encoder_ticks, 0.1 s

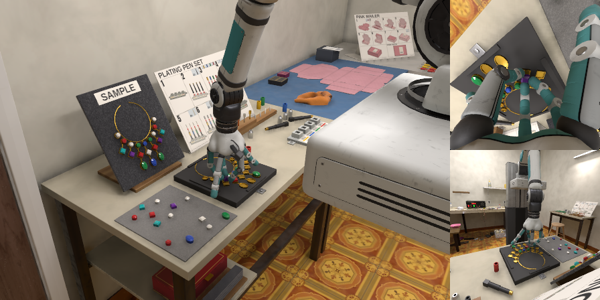R joints 17 68 86 0 25 -21, 588 -161 791, 0 0 -100, 100 8 0, 14, tips 0 -15 147, 106 -34 135, 9 12 147, -10 13 147, -104 -34 137. Torso joints 832. Base. Camera -3 551 1371, 57 -68 -47, -77 -64 0
2241,2826,3031,2047,2334,1807,14,0,-15,147,106,-34,135,9,12,147,-10,13,147,-104,-34,137,832,0,0,2048

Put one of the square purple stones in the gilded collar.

2240,2833,3025,2046,2334,1814,0,0,-13,146,106,-35,135,7,10,146,-8,11,146,-108,-35,133,832,0,0,2048
